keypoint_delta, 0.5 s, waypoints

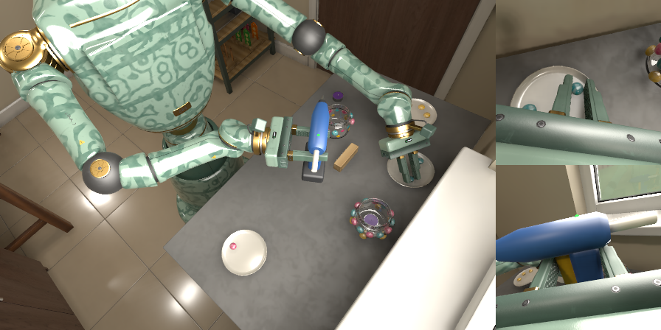R 74 588 398, 98 0 -20, -20 0 -98, 51. L 319 801 415, 22 71 -67, -95 0 -31, 18. Base. Camera 1625, -13 84 52, 99 16 0

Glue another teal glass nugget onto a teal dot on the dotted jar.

R500499500499500496501501505 L486409502501516519485527530 B500500500
